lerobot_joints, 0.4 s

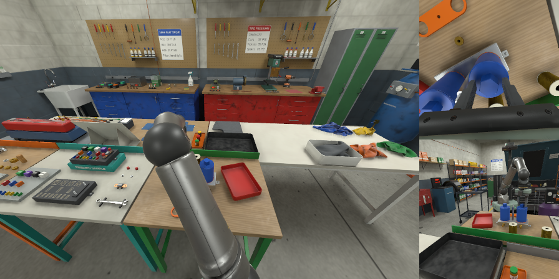R joints -16 33 -37 88 21 66 35, 585 -93 179, 0 0 -100, 87 49 0, 48. Torso joints 512. Base. Camera 7 102 693, 70 -46 -55, -54 -84 0
{"j1.pos": -16.0, "j2.pos": 32.9, "j3.pos": -37.4, "j4.pos": 88.0, "j5.pos": 21.3, "j6.pos": 66.3, "j7.pos": 35.0, "grip.pos": 43, "t1.pos": 511.6, "forward.pos": 0.0, "left.pos": 0.0, "turn_left.pos": 0.0}

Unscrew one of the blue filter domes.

{"j1.pos": -24.0, "j2.pos": 37.1, "j3.pos": -50.6, "j4.pos": 88.3, "j5.pos": 30.1, "j6.pos": 68.9, "j7.pos": 84.1, "grip.pos": 43, "t1.pos": 511.4, "forward.pos": 0.0, "left.pos": 0.0, "turn_left.pos": 0.0}
